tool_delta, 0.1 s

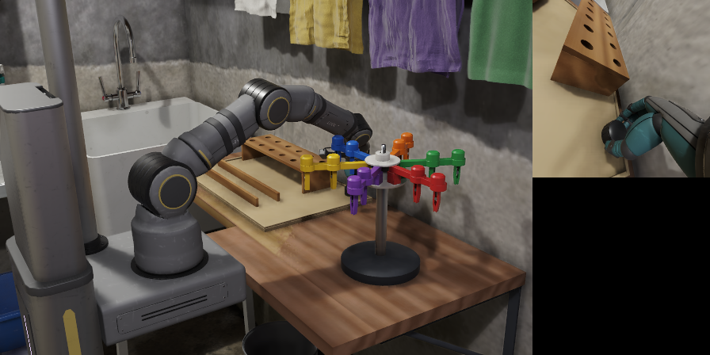R 202 603 1548, 0 100 0, 18 0 98, 28, tips 13 19 104, 18 60 105, 3 59 105. Base. Camera 632, -1 34 94, 100 3 0

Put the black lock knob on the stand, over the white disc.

R500500473500500500485t502526491i499483495m501490497
